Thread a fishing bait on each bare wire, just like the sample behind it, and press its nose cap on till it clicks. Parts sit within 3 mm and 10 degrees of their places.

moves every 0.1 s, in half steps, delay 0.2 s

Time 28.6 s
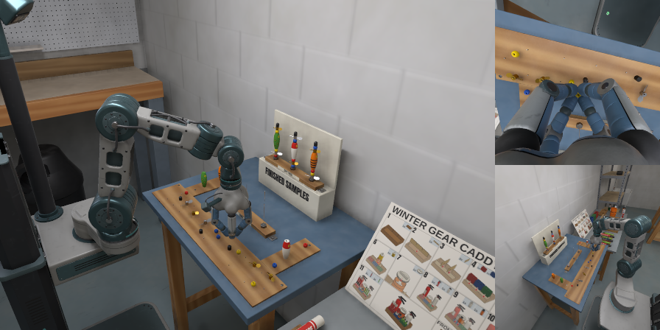C528 R492668472500600499496501600007t500488658i514500657m500514657r487500657e424579463

R495450602500510502500
R495454602500510500500
R495458604500508500500
R497460604502508502500
R496462606502510502500
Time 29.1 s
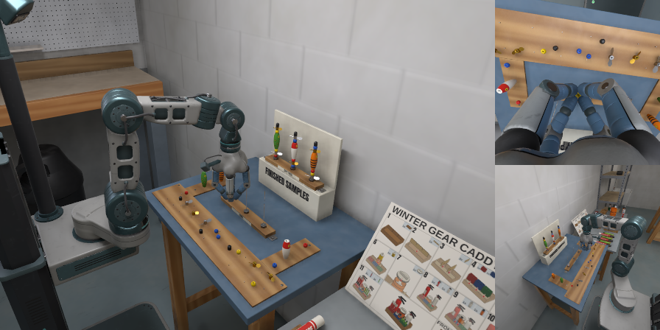C528 R491653502501600500506500600007t500488658i514500657m500514657r487500657e426578472

R496466606500510500500
R494470606500508500500
R495472602500508500500
R496480580500508500500
R498490558
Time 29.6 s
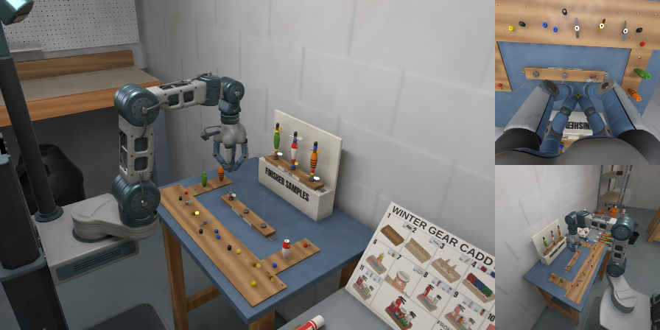C528 R490644528500600500513500599007t500488658i514500657m500514657r487500657e433579486

R500496532502502500500
hold
R500500500
hold
hold
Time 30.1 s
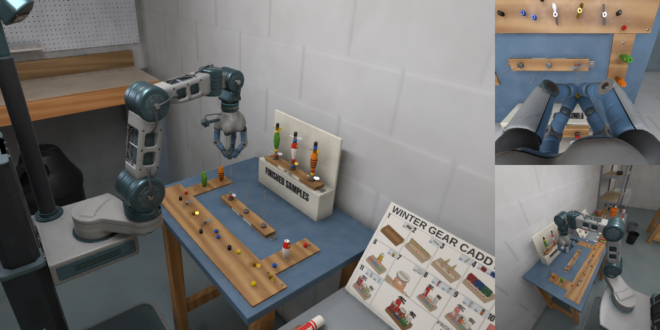C528 R489642539500600500517500599007t500488658i514500657m500514657r487500657e435580491

R500522498
R500540498
R500538498
R500528500
R498520500
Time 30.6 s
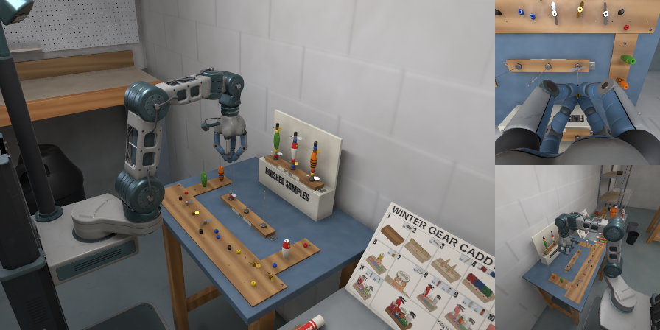C528 R489648538500600500517500599007t500488658i514500657m500514657r487500657e435580491

R500520500
R500534500
R500552500
R500572500
R500584500e520510505
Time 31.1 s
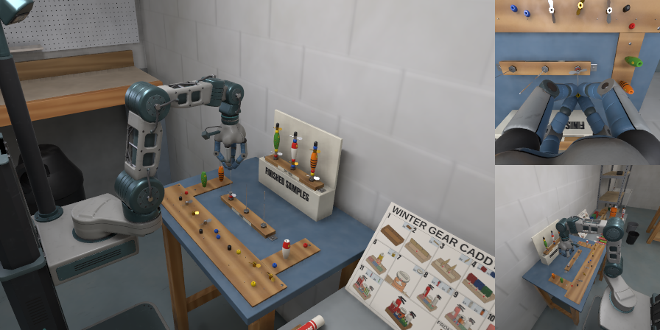C528 R489657538500600500517500599007t500488658i514500657m500514657r487500657e436580491

R500580500
R500566498
R500542500
R500520500
hold
